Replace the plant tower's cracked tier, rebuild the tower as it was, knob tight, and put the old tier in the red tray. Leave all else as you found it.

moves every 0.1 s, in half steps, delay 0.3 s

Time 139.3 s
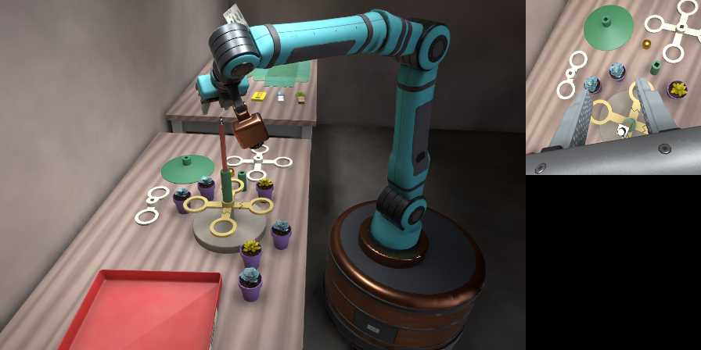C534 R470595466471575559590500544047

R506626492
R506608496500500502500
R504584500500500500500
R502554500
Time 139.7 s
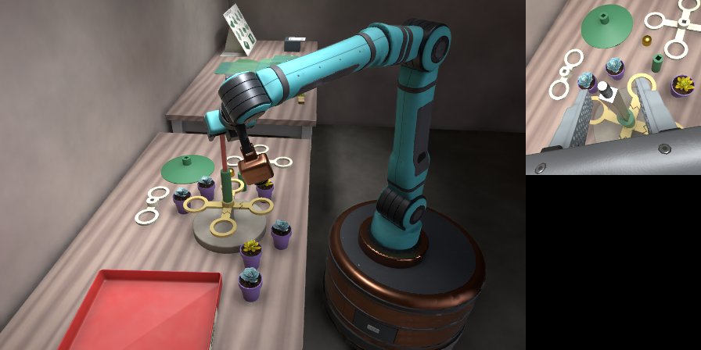C534 R473613460469569565590500543047

R502528502
hold
hold
hold
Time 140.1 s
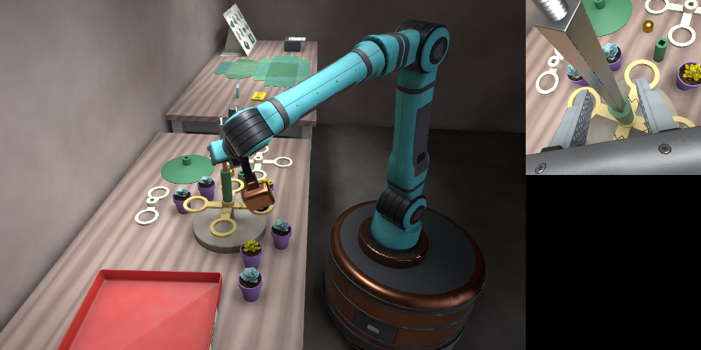C534 R473629460468568566590500544047

R502516500
R502534500500498500500
R502552500
R502558502
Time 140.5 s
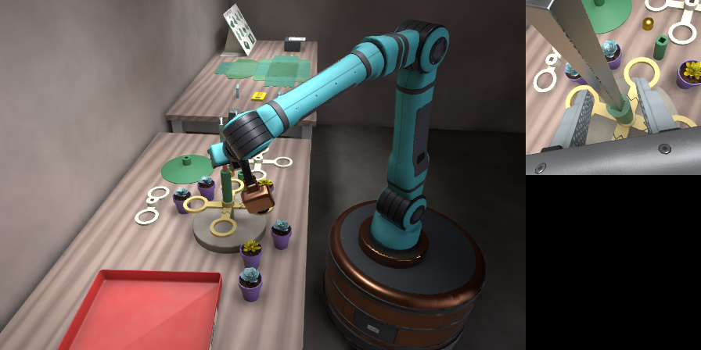C534 R473630460468569565590500544047

R502550502
R500534502
R502516502
hold
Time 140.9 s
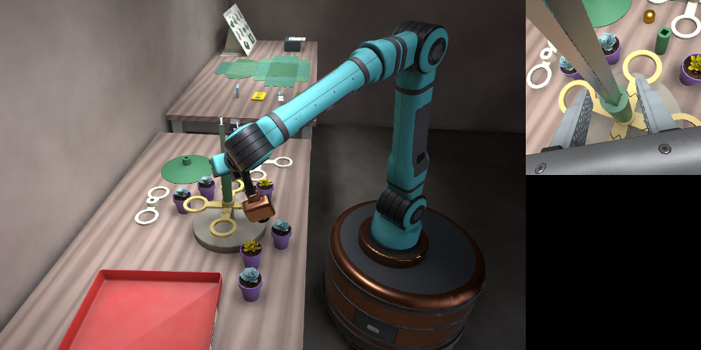C534 R473638460468568565590500545047

R502502500
R502500500500500500494
hold
R502500502500500500494
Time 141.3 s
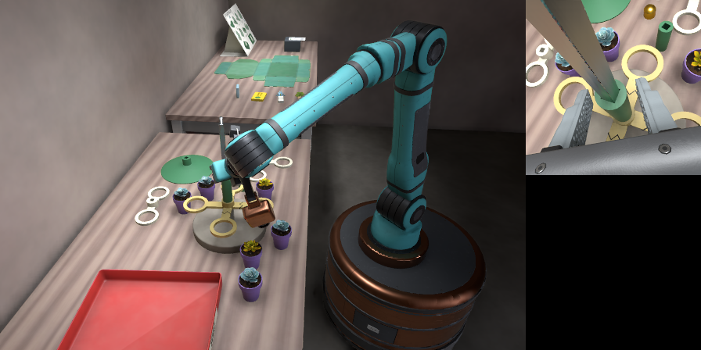C534 R473641460468568565590500544047

hold
R500500502498500502494
hold
R502500502500500500494
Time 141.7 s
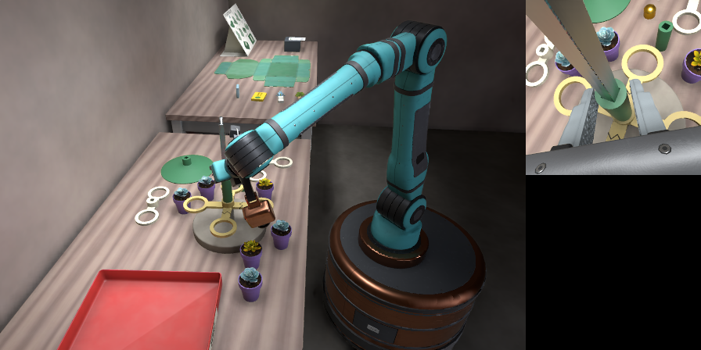C534 R473641460468568565590500544035

hold
R502502500
hold
R502502500500500500494
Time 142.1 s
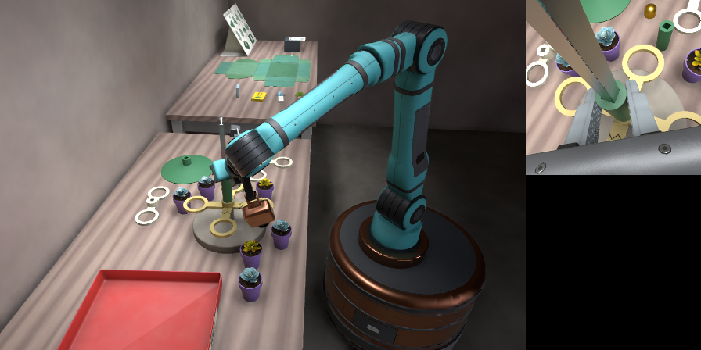C534 R473641460468569565590500544027

R502502502
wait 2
R502484502
R502464502
R502430502
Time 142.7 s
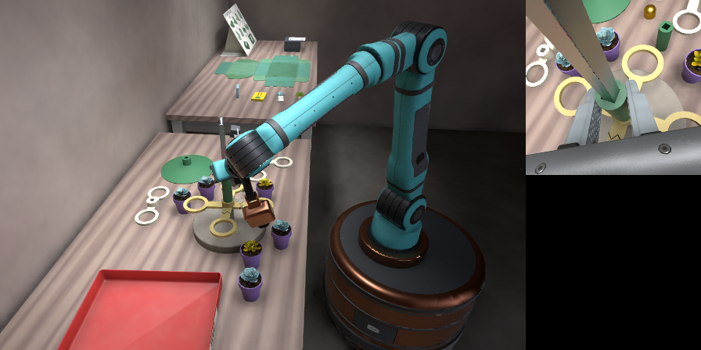C534 R473641460468568565590500545026

R502404502
R500380500
R500370502
R500366502
